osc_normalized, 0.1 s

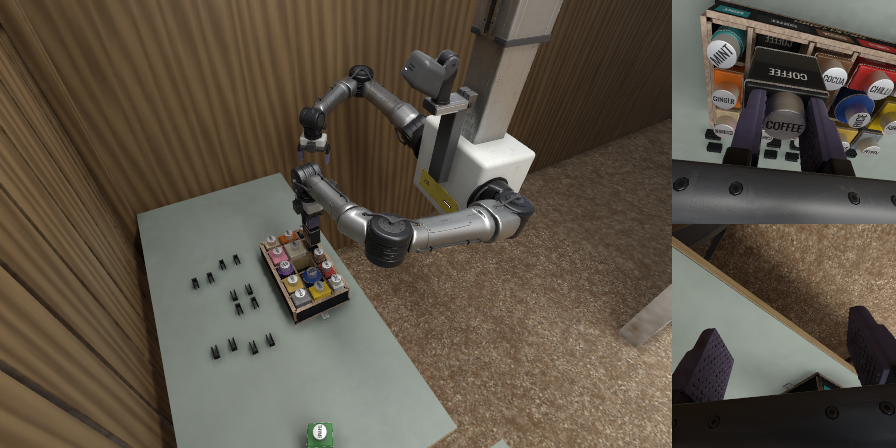R 380 -420 173, 0 0 -100, -85 52 0, 94. L 510 -72 186, -1 1 -100, -15 99 1, 30. Camera 727 715 961, -26 -67 -70, -93 36 0

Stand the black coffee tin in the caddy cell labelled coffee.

[0.000, 0.000, 0.000, 0.000, 0.000, 0.000, -1.00, -0.004, -0.003, -0.049, 0.007, -0.007, -0.020, 1.00]
